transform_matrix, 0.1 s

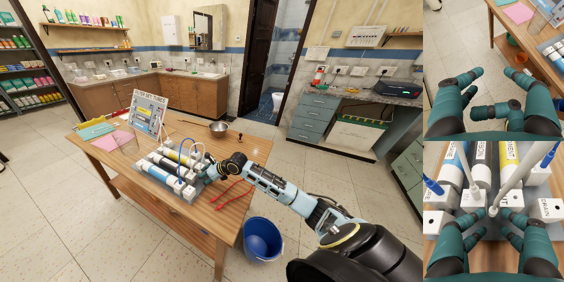R 553 -234 43, 61 35 -71, 50 -87 0, 23, tips 18 -20 131, 19 20 131, -19 20 131, -19 -20 131. L 540 376 312, 67 1 -74, 0 -100 -1, 32, tips 19 24 131, 19 -24 131, -19 -37 131, -19 -22 84. Base. Head -29 35. Camera 127 -45 570, 72 -39 -57, -48 -88 0
right matrix: 0.614 0.499 0.612 0.553 0.357 -0.867 0.348 -0.234 0.703 0.005 -0.711 0.043; gripper: 0.023; thumb: 0.018 -0.020 0.131; index: 0.019 0.020 0.131; middle: -0.019 0.020 0.131; ring: -0.019 -0.020 0.131
left matrix: 0.743 0.002 0.670 0.540 -0.003 -1.000 0.007 0.376 0.670 -0.007 -0.743 0.312; gripper: 0.032; thumb: 0.019 0.024 0.131; index: 0.019 -0.024 0.131; middle: -0.019 -0.037 0.131; ring: -0.019 -0.022 0.084
base: 0.000 0.000 0.000
head: -0.501 0.611

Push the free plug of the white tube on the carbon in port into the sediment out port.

right matrix: 0.614 0.497 0.613 0.555 0.357 -0.867 0.346 -0.234 0.704 0.006 -0.710 0.040; gripper: 0.024; index: 0.019 0.020 0.132
left matrix: 0.742 0.002 0.670 0.539 -0.004 -1.000 0.007 0.376 0.670 -0.008 -0.742 0.312; gripper: 0.033; thumb: 0.019 0.025 0.131
head: -0.499 0.612
